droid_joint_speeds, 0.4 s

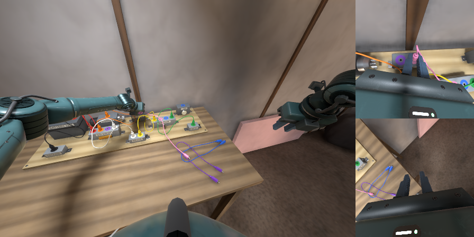R joints 102 83 -90 122 -103 83 -126, 436 -382 216, 42 -10 -90, -26 -97 -1, 26. L joints 91 29 -115 61 -116 34 -125, 733 239 91, 72 0 -70, -1 -100 0, 13. Torso joints 387. Base. Head 0 38. Camera 115 0 508, 79 0 -62, 0 -100 0

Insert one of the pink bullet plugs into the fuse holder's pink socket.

[0.00, -0.01, 0.00, -0.01, 0.00, 0.00, 0.00, 0.76, -0.02, -0.03, -0.07, -0.04, 0.00, -0.06, 0.05, 1.00, -0.001, 0.000, 0.000, 0.000, 0.00, 0.00]
